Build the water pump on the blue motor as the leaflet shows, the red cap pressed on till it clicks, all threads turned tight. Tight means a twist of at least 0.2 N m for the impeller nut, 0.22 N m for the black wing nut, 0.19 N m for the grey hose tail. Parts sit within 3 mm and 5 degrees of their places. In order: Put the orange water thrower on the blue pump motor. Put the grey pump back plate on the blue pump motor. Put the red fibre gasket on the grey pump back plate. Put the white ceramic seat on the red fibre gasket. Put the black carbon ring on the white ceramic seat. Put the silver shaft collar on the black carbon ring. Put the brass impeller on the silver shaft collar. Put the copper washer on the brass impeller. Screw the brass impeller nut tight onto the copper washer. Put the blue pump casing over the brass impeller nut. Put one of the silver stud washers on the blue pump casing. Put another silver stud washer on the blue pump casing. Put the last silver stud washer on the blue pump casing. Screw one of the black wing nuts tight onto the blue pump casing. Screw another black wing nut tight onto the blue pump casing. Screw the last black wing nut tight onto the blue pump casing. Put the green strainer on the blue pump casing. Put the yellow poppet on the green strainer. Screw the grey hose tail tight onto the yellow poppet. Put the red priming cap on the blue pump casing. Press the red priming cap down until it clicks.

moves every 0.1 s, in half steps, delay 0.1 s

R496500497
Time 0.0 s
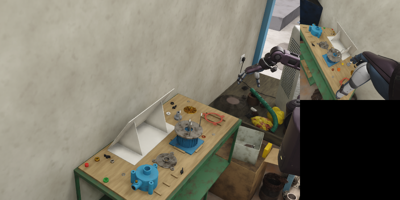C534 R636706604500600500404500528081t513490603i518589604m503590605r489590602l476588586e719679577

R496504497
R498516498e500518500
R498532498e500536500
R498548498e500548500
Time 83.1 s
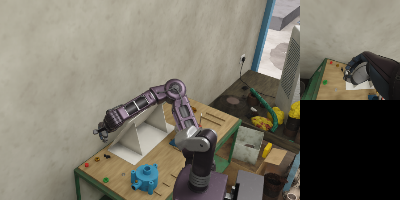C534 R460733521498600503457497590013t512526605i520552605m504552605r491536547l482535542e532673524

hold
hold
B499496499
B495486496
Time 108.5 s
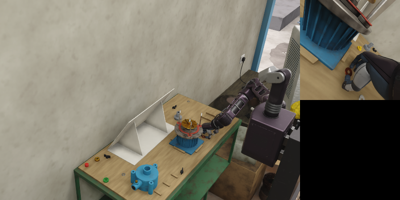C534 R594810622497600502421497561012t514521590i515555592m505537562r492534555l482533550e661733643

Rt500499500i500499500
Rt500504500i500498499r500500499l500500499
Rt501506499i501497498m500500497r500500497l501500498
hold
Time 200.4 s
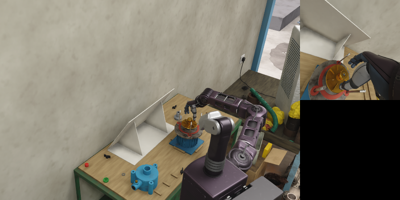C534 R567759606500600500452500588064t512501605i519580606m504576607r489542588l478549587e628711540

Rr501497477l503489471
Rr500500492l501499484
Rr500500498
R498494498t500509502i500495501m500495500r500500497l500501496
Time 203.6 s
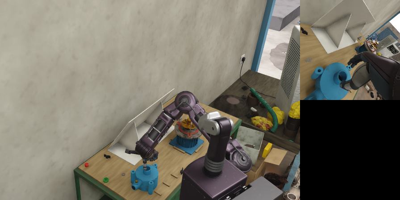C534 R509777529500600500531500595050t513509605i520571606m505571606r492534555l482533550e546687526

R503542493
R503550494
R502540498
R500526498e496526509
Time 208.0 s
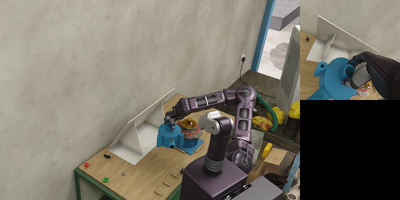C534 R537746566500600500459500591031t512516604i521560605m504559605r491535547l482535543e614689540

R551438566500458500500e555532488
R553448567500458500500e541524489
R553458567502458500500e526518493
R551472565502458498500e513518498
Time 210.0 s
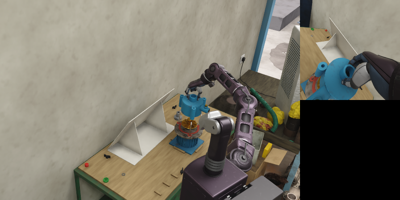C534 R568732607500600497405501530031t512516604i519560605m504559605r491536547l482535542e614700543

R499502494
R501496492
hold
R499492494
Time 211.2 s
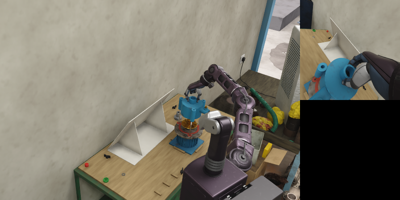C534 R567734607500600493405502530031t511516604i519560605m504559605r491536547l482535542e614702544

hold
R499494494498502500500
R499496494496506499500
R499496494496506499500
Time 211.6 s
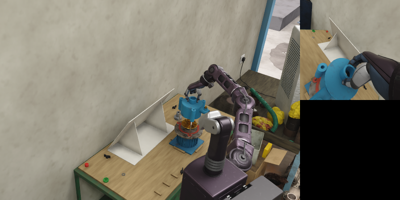C534 R567735607499600491405502532031t511516604i519560605m504559605r491536547l482535542e613702544

R499496494
R499498494
R499500494
R499500494
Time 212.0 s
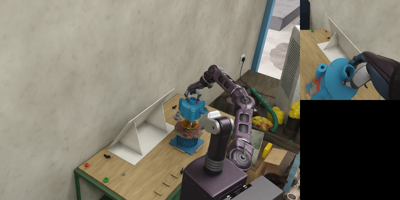C534 R567736607499599490406503534031t511516604i519560605m504559605r491536547l482535542e614702544

R499498494
hold
hold
hold
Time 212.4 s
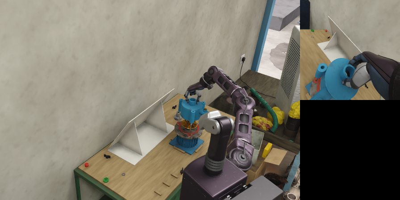C534 R567737607499599490406503534031t511516604i519560605m504559605r491536547l482535542e614703544

R499510494
R499530494500502500500
R501548494e513520498
R501554494e510520500
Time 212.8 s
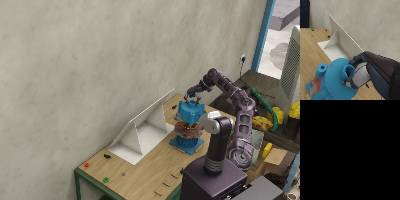C534 R567742606499599490406503535031t511516604i519560605m504560605r491536547l482535542e615704544

R499556494e506520501
R499556494e506524499
R499544494e502520502
R499538494t504530490i499484495m501487495e500516502
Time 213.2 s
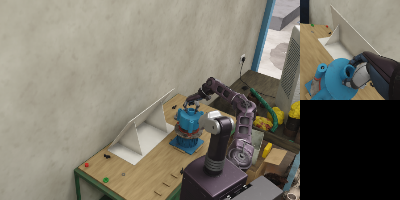C534 R567755606499599490406503535031t511516604i519560605m504560605r491536547l482535542e617709544

R499520494t501511498i500495499m501495499
R499506494t500499500i500501500m500501500
Rt500497500i499503500m499503500
Rt500495500i499505500m499504500
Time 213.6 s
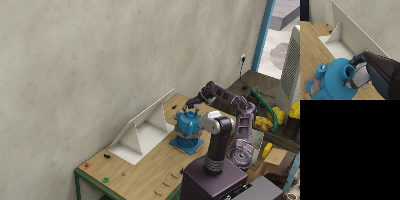C534 R567759606499599490406502535035t511514604i520562605m504561605r491536547l482535542e618711544

Rt501491500i499511500m500511500r500499503l500499503
Rt502494500i500507500m501509500
Rt502498500i501503500m501504500r500498506l500498505
Rt501502500m501499500r500499504l500499502
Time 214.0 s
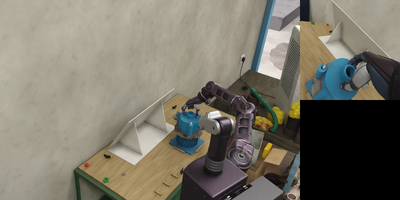C534 R567759606499599490406503535052t512506605i519571606m504571605r492535550l482534545e617711544

Rr500500503l500500501
Rr500500502l501500501
Rt500501500
R498498500r500500502
Rl500500501
R498500500r500500501l500500501
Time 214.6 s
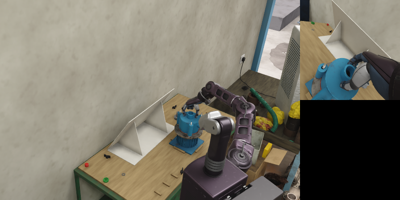C534 R567759606499599490406503535049t513509605i520570606m505570605r492534554l482533548e617711544

R500500498502500500500l500500501
R500498498l500500501
Rl500500501
R499490496506500499500
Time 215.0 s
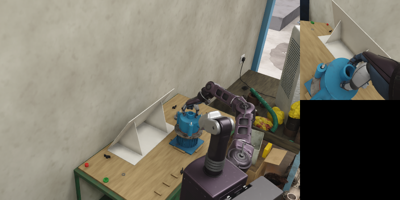C534 R567759607499600490406502535049t513509605i520570606m505570605r492534555l482533549e617711545

R499480494517500497500
R499470494519500497500
R499466494
R499474496
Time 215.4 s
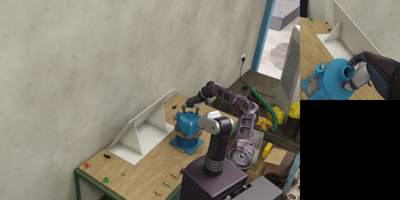C534 R567756607500600499406501535049t513509605i520570606m505570605r492534555l482533550e621710543

R499486496
hold
hold
hold
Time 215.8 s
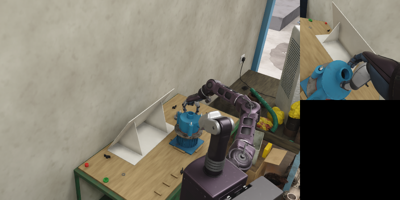C534 R567753606500600500406500535049t513509605i520570606m505570605r492534555l482533550e621708542

R498498498i500501500m500499500
Rt500496501i498505501m500490496
Rt500489500i496512500m499475483
Rt500484499i494516498m500471468
Rt500485498i495513497m501479467
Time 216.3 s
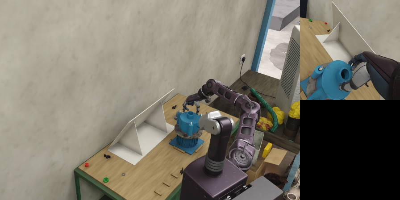C534 R567753607500600500406500535051t512502605i517579606m504550594r492534555l482533550e621708543

Ri497507498
Rm500498491
Rm500499495
Rm500500496
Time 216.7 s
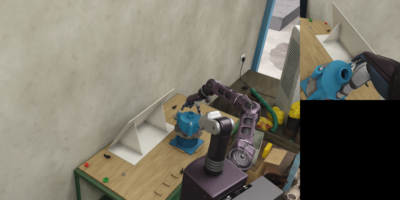C534 R567753606500600500406500535061t512489603i513589604m505536566r492534555l482533550e621708543

R496494489500502500500t500508501i499490499
R489484473500506500500t500512497i499482491m500501499
R479484449500514500500t500512494i500484487
R466498422500522500500t500512487i501489489
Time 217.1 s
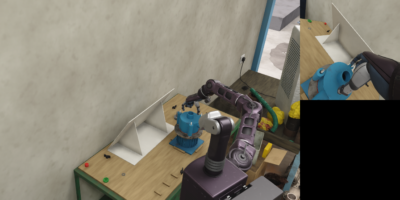C534 R566751604500600500407500538043t513499603i512573599m505536563r492534555l482533550e623708542

R455514406502526500500t500511489i501490495
R443522402502528502500t501511493i501492499e532494480
R436528407500530502500t501510497e512496492
R430532409498530502500t500502499i500497500e489498506
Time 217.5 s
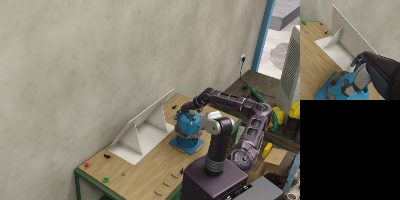C534 R557754586500600501416499554023t513513591i514562591m505537563r492534555l482533550e631707537

R425534413500530502500t500507498i501491497m500500498r500500498l500500499
R424532417500530502500t500501500i500499500m500500499r500499500l501500500
R421534420500532502500t501502501i500502501r500500501
R416532427500532502500m500500501r500500501l500500501
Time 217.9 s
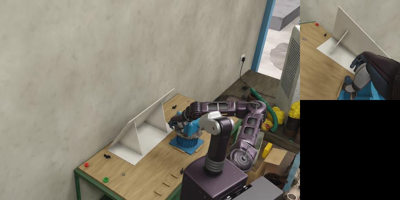C534 R542761569499600501428499570016t514519590i514557590m505537561r492533555l482533549e626706540

R413532435502530502500
R407532442502528502500e378492530
R402532445500528500500e362488521
R400530449500528500500e356494510
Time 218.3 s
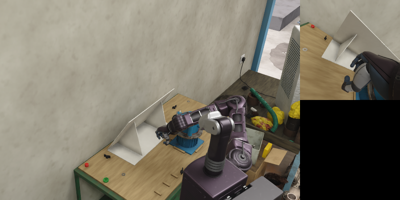C534 R524767557499600502444498583017t514519591i514560591m505537562r492534556l482533550e606704546

R399530453502528500500e356500497
R398530456502526502500e357494481
R397534462502524502500e358494467
R400542467502524500500e365508458
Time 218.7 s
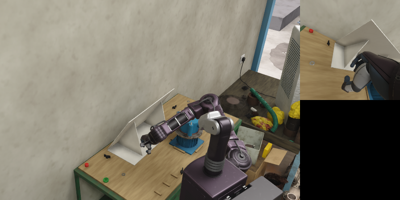C534 R504774548499600502460497592017t514519591i514560591m505537562r492534556l482533550e576703546

R407554472500522500500e385534460
R422570479500516500500e409558465
R438576484500512502500e429568468
R454574487502510502500e443562469
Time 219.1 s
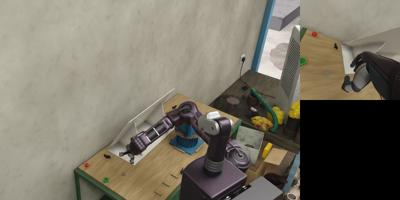C534 R487786543500600503473498596017t514519591i514560591m505537562r492534556l482533550e552709538

R465562489502508502500
R475546493
R485528495500502500500
R494514497
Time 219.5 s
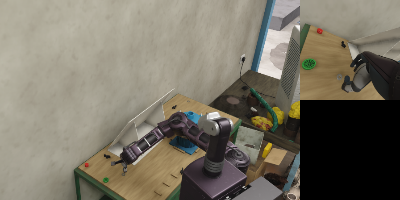C534 R480798542499600503478497598017t514519591i514560591m505537562r492534556l482533550e543720532

hold
hold
R500498498
R500500498
R502516498
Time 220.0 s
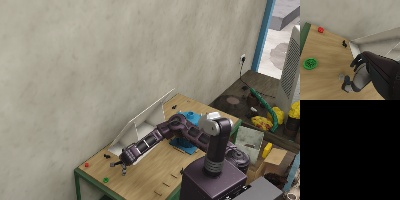C534 R479799542499600503478497598017t514519591i514560591m505537562r492534556l482533550e542721532

R507532497
R507542497
R505540497
R502532498
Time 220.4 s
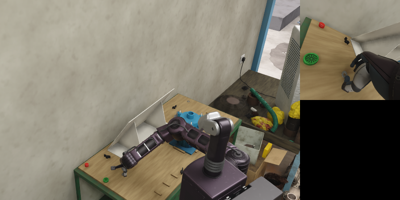C534 R480805542499600503478497598017t514519591i514560591m505537562r492534556l482533550e542725531

R500522498
R501512496
hold
hold
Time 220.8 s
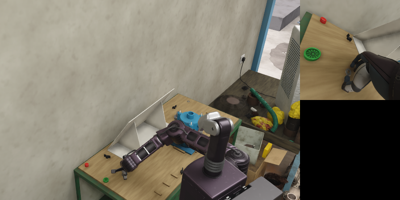C534 R480809542499600503478497598017t514519591i514560591m505537562r492534556l482533550e542729531

hold
Rt499499500
hold
hold
R500500500
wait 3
R498500498
Rt501505500i500495500
R499500496
Ri500495500
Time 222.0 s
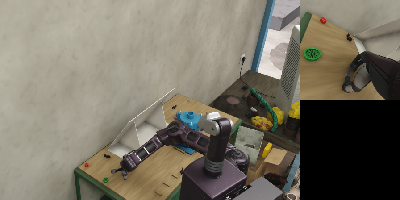C534 R480809542499600503478497598016t513519591i514559592m505537562r492534556l482533550e542730530

Ri501495500
Rt500502500i500495500
Rt500502500i500495500
Rt500503500i500495500
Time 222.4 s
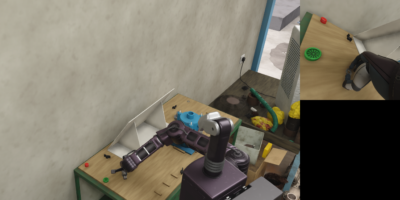C534 R480809542499600503478497598008t514523591i515552592m505537562r492534556l482533550e542730530

Rt500500499i500499499
R498500498t501503498i501497498m500500498r500500498l500500499
Ri501496497m500500497l501500498
Rt500504499i501495498r500500497
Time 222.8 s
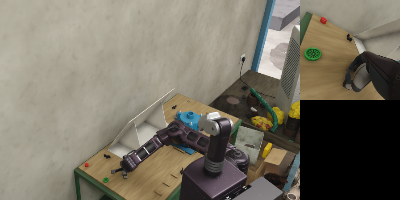C534 R480809542499600503478497598008t514524590i515551592m505537562r492534555l482533550e542730530

Rm500500497l501500498
Rr500500498l500500498
Rm500500497r500500498l500500498
hold
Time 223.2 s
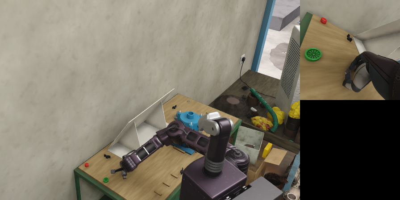C534 R480809542499600503478497598007t515524591i515551592m505537558r492534552l482533547e541730530

Rm500500497r500500498l500500498
R502488498e502486502
R504466499e503470507
R509438504e512448514
R519412510r500501499l500501499
